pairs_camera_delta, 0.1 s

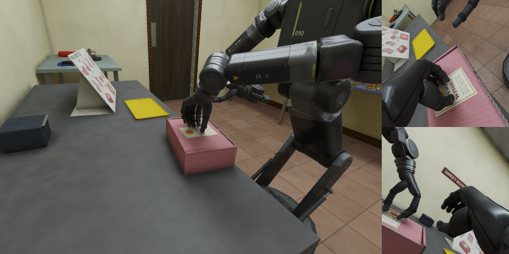R 89 -123 739, -84 51 -19, -33 -75 -57, 28, tips 15 25 124, 21 68 125, 4 68 125, -13 69 122, -27 71 109. L 29 -3 640, -5 90 43, 35 42 -84, 31, tips 15 -24 124, 21 -70 125, 4 -70 125, -12 -70 122, -27 -72 109. Base. Camera 1143, 5 -90 -43

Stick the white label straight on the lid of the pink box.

R: position x=-16 y=-28 z=+38 rotation rx=-0.1 ry=+0.0 rz=+0.2 thumb thumb_x=+0 thumb_y=+0 thumb_z=+0 index index_x=+0 index_y=+0 index_z=+0 middle middle_x=+0 middle_y=+0 middle_z=+0 ring ring_x=+0 ring_y=+0 ring_z=+0 little little_x=+0 little_y=+0 little_z=+0 | L: position x=+1 y=-4 z=-1 rotation rx=+0.0 ry=+0.1 rz=-0.1 grip=-1 thumb thumb_x=+0 thumb_y=-1 thumb_z=+0 index index_x=+0 index_y=+0 index_z=+0 middle middle_x=+0 middle_y=+0 middle_z=+0 little little_x=+0 little_y=+0 little_z=+0 | base forward=+0 left=+0 turn_left=+0.0
